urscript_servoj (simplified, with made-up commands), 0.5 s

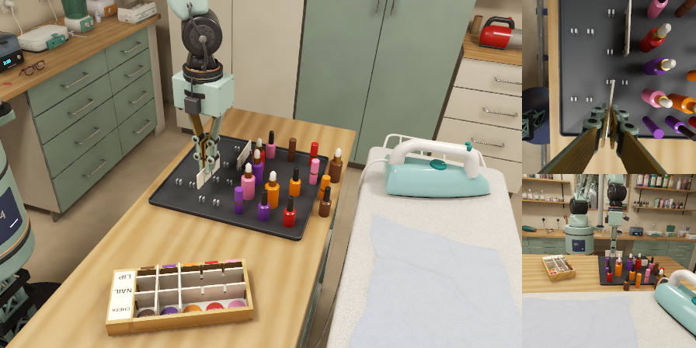R joints -27 34 126 -1 20 -57, 571 270 101, 1 0 -100, 99 -11 1, 3. Torso joints 148. Camera 956 -569 729, -22 78 -58, 95 30 4
servoj([-0.4652, 0.5853, 2.1980, -0.0096, 0.3534, -0.9867])
rq_move(251)
set_torso([0.148])

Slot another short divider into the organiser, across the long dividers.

servoj([-0.4110, 0.5335, 2.1845, -0.0267, 0.4243, -0.6471])
rq_move(255)
